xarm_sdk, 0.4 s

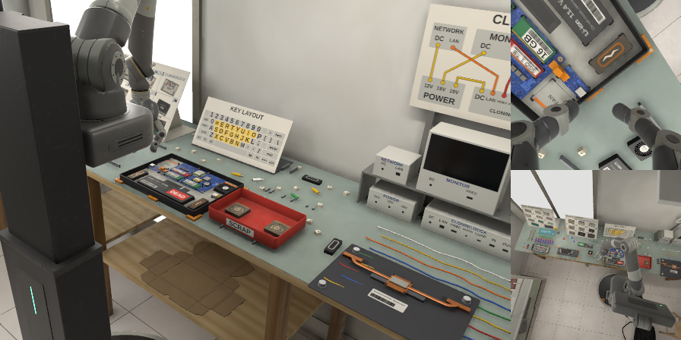R 436 282 94, 0 0 -100, -71 70 0, 42, tips 0 -33 176, 30 123 158, 0 31 178, -30 125 157. Base. Camera -566 -876 768, 74 50 -45, 59 -81 6
arm.set_servo_cartesian([436.3, 282.1, 93.7, 179.9, -0.3, -134.5])
arm.set_gripper_position(232)
arm.move_thumb(0.0, -33.5, 175.8)
arm.move_index(30.3, 123.2, 158.4)
arm.move_middle(0.0, 31.4, 177.9)
arm.move_ring(-30.3, 124.6, 156.7)
base.move(0.0, 0.0, 0.0)

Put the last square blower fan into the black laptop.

arm.set_servo_cartesian([440.0, 385.1, 93.2, 179.9, 0.0, -110.6])
arm.move_thumb(0.0, -33.5, 175.7)
arm.move_index(30.3, 125.5, 156.8)
arm.move_middle(0.0, 31.9, 178.0)
arm.move_ring(-30.3, 124.9, 156.4)
